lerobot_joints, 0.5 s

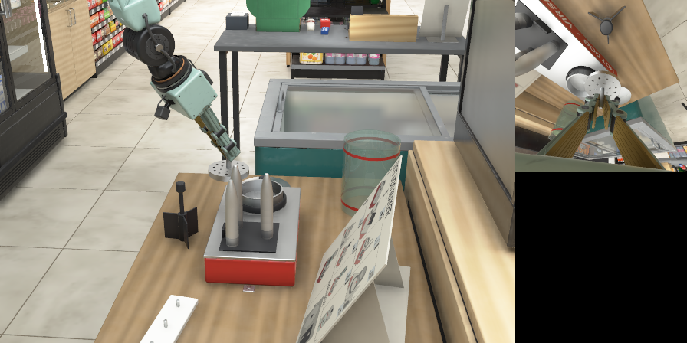R joints 47 34 127 6 -15 -3, 560 -579 196, 36 -42 -84, 77 64 1, 11. Torso joints 151. Camera -834 -767 774, 91 8 -41, 8 -100 -1
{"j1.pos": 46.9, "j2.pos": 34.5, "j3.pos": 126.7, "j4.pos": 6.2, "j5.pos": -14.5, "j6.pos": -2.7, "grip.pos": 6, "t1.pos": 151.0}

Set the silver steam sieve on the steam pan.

{"j1.pos": 52.7, "j2.pos": 37.3, "j3.pos": 122.0, "j4.pos": -6.2, "j5.pos": -13.5, "j6.pos": 3.7, "grip.pos": 0, "t1.pos": 151.1}
